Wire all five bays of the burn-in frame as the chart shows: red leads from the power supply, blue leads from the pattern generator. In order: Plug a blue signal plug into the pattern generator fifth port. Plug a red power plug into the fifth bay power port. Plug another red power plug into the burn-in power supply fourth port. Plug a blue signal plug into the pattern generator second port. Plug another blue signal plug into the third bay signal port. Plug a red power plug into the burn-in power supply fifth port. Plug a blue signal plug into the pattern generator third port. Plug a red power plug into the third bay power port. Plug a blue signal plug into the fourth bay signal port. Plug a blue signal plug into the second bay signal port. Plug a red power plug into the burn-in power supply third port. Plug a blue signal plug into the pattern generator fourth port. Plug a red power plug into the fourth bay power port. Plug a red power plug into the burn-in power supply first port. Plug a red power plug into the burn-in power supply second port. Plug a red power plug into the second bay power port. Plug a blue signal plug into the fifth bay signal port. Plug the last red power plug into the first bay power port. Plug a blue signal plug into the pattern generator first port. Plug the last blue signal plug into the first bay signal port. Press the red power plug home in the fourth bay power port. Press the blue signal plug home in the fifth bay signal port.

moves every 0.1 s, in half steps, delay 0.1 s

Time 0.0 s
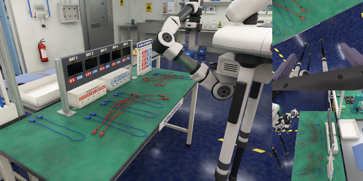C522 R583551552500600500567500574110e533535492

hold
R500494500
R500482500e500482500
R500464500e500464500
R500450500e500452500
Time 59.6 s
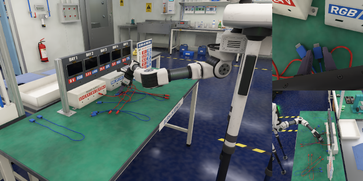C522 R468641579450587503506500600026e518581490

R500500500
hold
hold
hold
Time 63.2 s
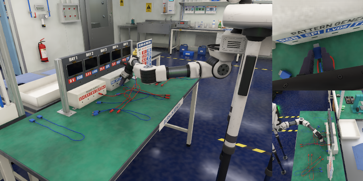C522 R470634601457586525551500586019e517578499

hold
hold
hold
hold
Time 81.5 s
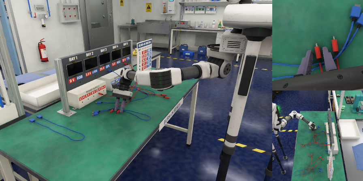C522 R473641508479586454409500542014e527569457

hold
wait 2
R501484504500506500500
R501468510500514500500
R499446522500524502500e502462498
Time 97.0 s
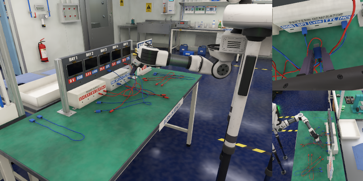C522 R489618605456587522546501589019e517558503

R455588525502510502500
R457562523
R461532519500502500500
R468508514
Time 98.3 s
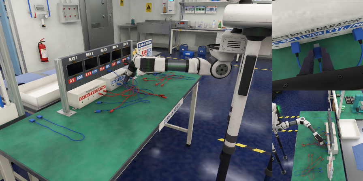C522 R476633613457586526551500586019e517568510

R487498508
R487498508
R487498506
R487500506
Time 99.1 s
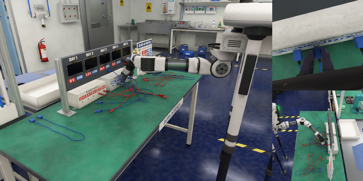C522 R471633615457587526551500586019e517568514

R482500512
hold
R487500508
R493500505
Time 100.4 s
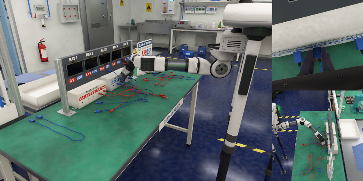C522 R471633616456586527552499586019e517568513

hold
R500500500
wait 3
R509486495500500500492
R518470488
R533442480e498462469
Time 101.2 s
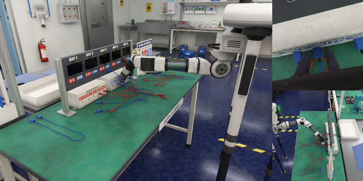C522 R472632615456586527552499586034e517568513

R546422471498500498500e500444466
R553408464
R554408458
R551416450498496500500
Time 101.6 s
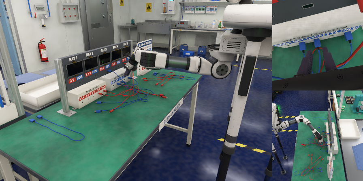C522 R481616609457586527552499586026e517556503

R546432437498490500500e508450449
R533456428498478498500e510454449
R520480420498466498500
R505504412498460498500
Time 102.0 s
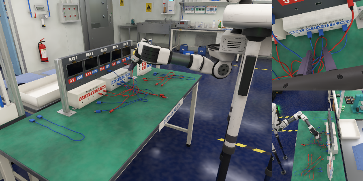C522 R488604598455586523545500589026e519548495

R496518407498458500500e508490451
R486526403500458498500e508496449
R481524407500460498500e508502451
R476524414500460498500e507504459
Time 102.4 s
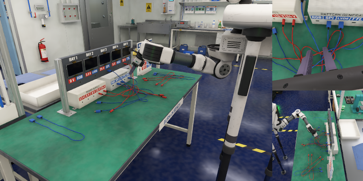C522 R488607578450586508515500599026e521546483

R472524418498460500500e506504467
R468524419498460500500e506506468
R466524417500460500500e508506467
R466524417500460500500
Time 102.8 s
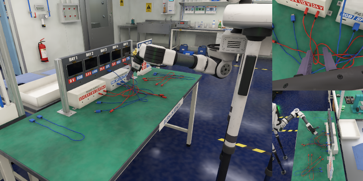C522 R482611562450587494488500599026e522548476

R464524417500460500500
R464524419500460500500e505514472
R464524417500458500500e507510473
R466524417500460500500e507510475
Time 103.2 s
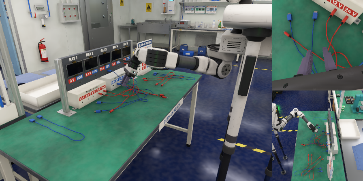C522 R475616545454587481461500592026e524550469

R466524417500460500500e507512475
R466524417500460500500e507514475
R466524419500460500500e504516482
R469524426500460500500e504516484
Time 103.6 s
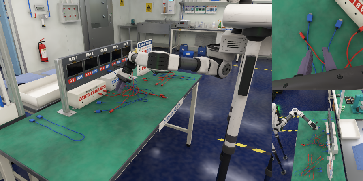C522 R469621529461587469437500578026e525553464

R474528434500462500500e501518490
R477538445500468500500e499524494
R480544453500472500500e496526500
R484544466500478500500
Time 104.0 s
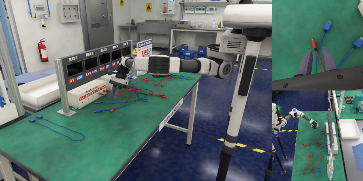C522 R464627516470587460420500560026e525557463

R491534479500484500500
R495518489500492500500
R499508496
hold
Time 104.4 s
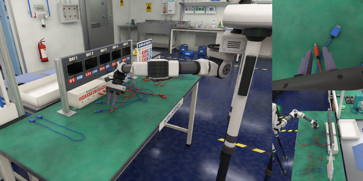C522 R462633512474587457415500552026e524560463

hold
hold
R500498500500500500495
hold
hold
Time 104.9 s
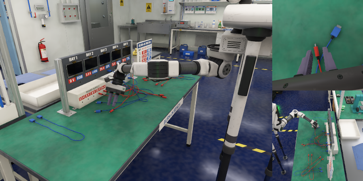C522 R462633512474587457415500552026e525560463

hold
R500506498
R505516495
R505524493
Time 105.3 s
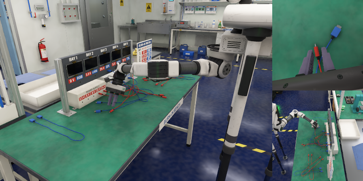C522 R462634512474587457415500552021e525560463

R503526494
R500524496
R500524496
R500516498498500500500
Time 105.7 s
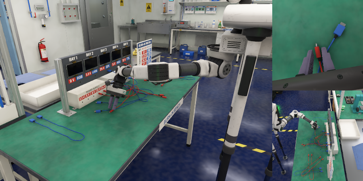C522 R463639510474587457415500552021e525564462

R500508498
hold
R500500500
R500500502500500500479
hold
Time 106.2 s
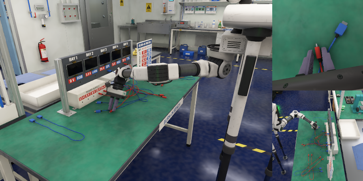C522 R463640510474586457415500552021e524564463

R500500500
hold
hold
hold
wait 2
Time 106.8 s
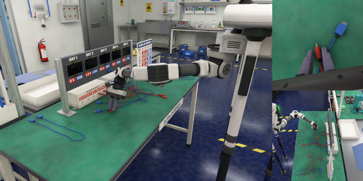C522 R463640510474586457415500552014e524564463

hold
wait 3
R505486509502506500500
R510470519502512500500e502476498
R513446538500522500500e504460499
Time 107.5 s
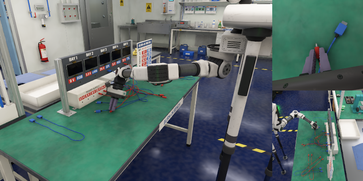C522 R463639511473587458416500554011e525563462

R514436550500530500500e504456502
R510442552500536500500
R502456547500538500500
R497466544500540500500
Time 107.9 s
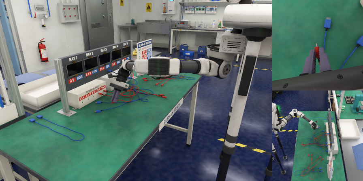C522 R465628520465587464429500571011e525556463

R494468548500542500500
R492468549500542500500e501478506
R494468552500540500500
R494468552500540502500
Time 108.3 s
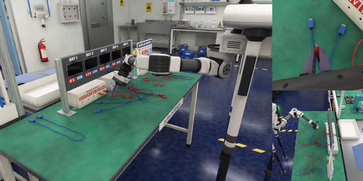C522 R464622529457587474449500586011e526553463

R494468552500540502500
R494468550500542500500
R496470550500540500500e501486504
R496468550500540500500
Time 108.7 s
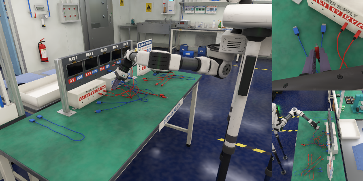C522 R463615540451587489478500598011e526550464

R496468552500540502500
R496468550500540500500
R496468550502540500500
R494470550500542500500e497498508
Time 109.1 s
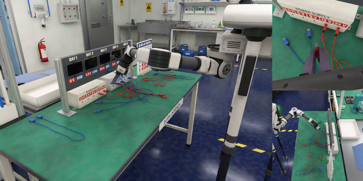C522 R462609550450587502506500600011e525549466

R492474549500542502500e497496510
R490476549500540502500
R484480550502536500500
R466486558500532500500
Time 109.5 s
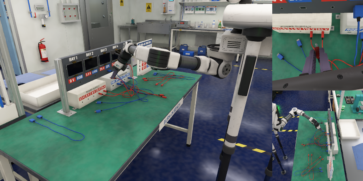C522 R460604560452586516533501594011e524549469

R452494564500528500500e477518558
R453500557500520500500e481514554
R461502539502512500500
R469502522500506502500
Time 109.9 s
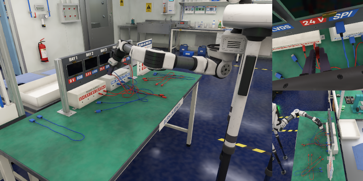C522 R452603571457587524549500587011e520552479

R476502513
R487500508
hold
hold
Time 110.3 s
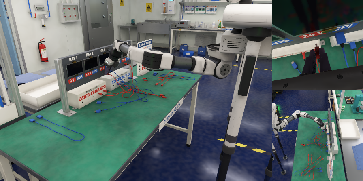C522 R448603574457587525551501586011e519554482

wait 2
R498498500
R496498503
R491498505498502500500
R489500507
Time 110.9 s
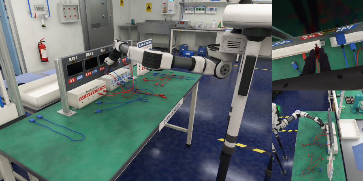C522 R447603574457587525551501586011e519554483

R487500506500500500500
R487500508
R487500508
R487500508
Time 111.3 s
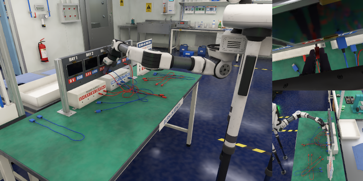C522 R445603576457587525551501586011e519554485

R485500510
R483500510
R480500512
R480500512
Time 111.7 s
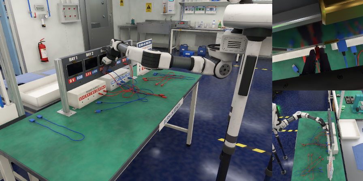C522 R443602577458588524551501586011e518555489

hold
hold
R494500503
R500500500e504492484
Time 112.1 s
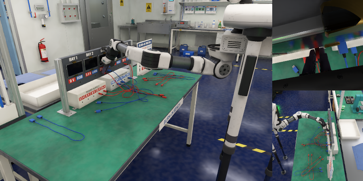C522 R443603577459588524551501586011e518555489

R502500498
hold
hold
R502500500500500500515
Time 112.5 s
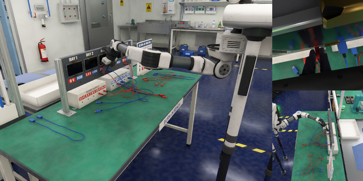C522 R443603577457587525551501586011e518554487

hold
hold
hold
hold
hold
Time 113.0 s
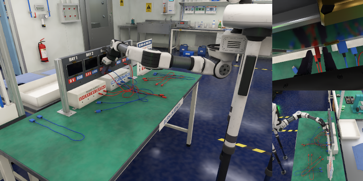C522 R443603577457587525551501586026e518554487

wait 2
R509486493500500500508
R520474484
R529472463500494500500
R530488441500486498500
R514524423502478498500e516496437
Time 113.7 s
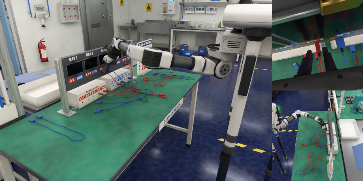C522 R447599572456587524549501587030e520551480

R495560415502472500500e513512443
R485582411500468500500e512522449
R485586411500468498500e509528457
R485586411500468498500
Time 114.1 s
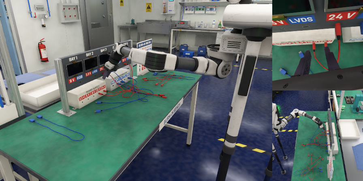C522 R447610555452586515531500595034e523554469

R482584417500470500500
R478578437500472500500
R473568460500476500500e496532503
R474554481498480500500e489524521
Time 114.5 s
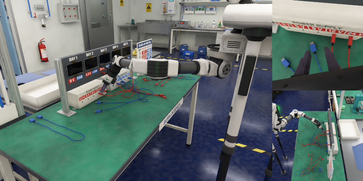C522 R443626541450586506511500599034e524562465

R479542493498484500500e489518525
R486524500
hold
hold
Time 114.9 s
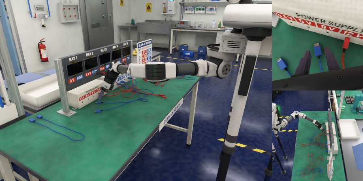C522 R439633539450587501502500600034e522565468

R502498500
hold
R500508498
R498522498
R496532498502502500500
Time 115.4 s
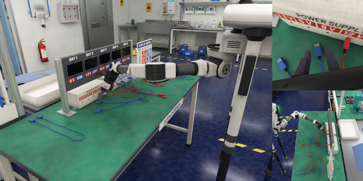C522 R439634539450587501502501600034e522566468

R496532500
R496526498
R498524500
R498518500
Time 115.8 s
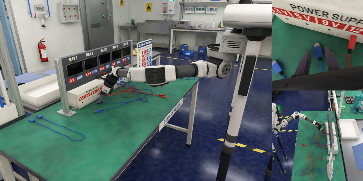C522 R439640539450586502503500600034e522570468

hold
hold
R500500500500500500476
hold
hold
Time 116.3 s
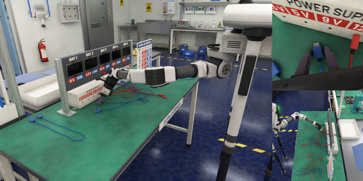C522 R438642539450586502503500600034e522570468

hold
hold
hold
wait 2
R504484500500504500500
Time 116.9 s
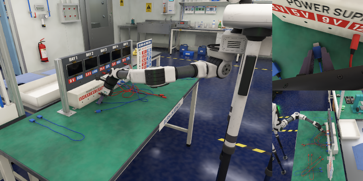C522 R438642539450586502503500600019e522570468

R510464501500508500500
R528440503498514500500e509456479
R547428508498516500500e516444468
R575438513500512500500e521450460
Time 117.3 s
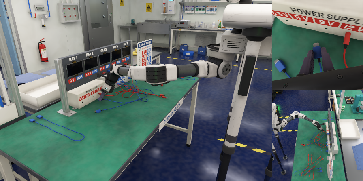C522 R443632540450586505511500599019e524563464

R596456518500508500500e521466462
R609468530e515470476
R608470540500504498500e509468491
R600468555500508498500
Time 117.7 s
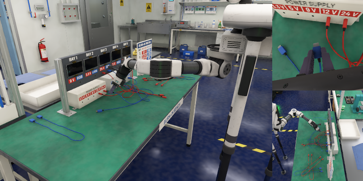C522 R463624545450586508515500599019e527556459

R590466568500514498500
R578464584498518498500e485478538
R567464593500520500500e481476552
R560462600500522500500e478480562
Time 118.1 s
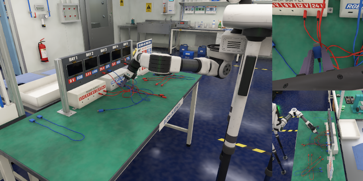C522 R478617558451587512525500597019e526553462

R554462601500522500500e479482568
R543462606500518498500e478484578
R533464609500514500500e479488586
R518464613500510500500e482490596
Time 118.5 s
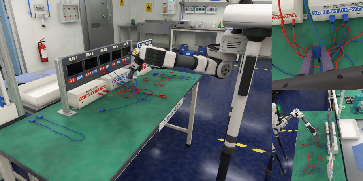C522 R488609581454587519538500592019e521548481

R502468611500508500500e487490601
R484472609502506500500
R467478601502508500500
R453490589502510500500
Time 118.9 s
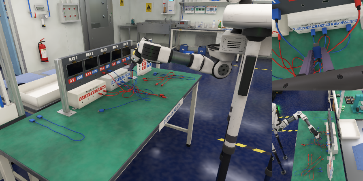C522 R486604603455587521543500590019e519548500

R440500575502514500500e500518566
R445504554502512502500
R455504535502508502500
R469502520500504502500
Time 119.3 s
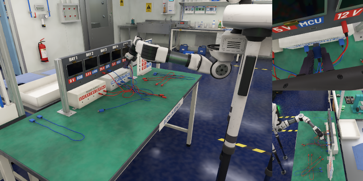C522 R476604615457587525550500587019e519551512

R476502513
R485500508
hold
hold
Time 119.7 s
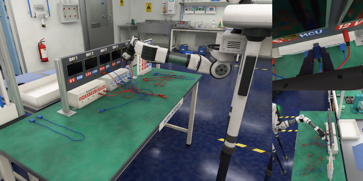C522 R473604617457587525551501586019e519553514

R500500498
hold
R498500500
R494496499
R490496501
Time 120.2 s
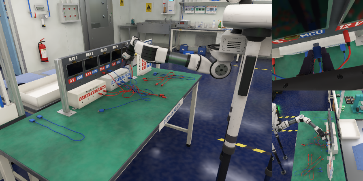C522 R472604617456587525550501586019e519553514

R487498504500502500500
R487500506
R489500509
R487498508
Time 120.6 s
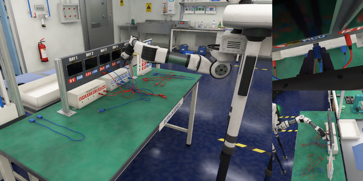C522 R469603618457587525551501586019e519553516

R489500509
R487500508
R485500508502500500500
R483500510
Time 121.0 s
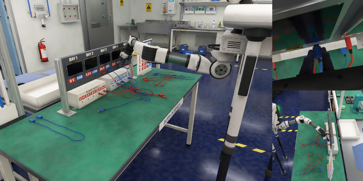C522 R468603619458587525551500586019e519554518

R481500510
R485500508
hold
R492500503
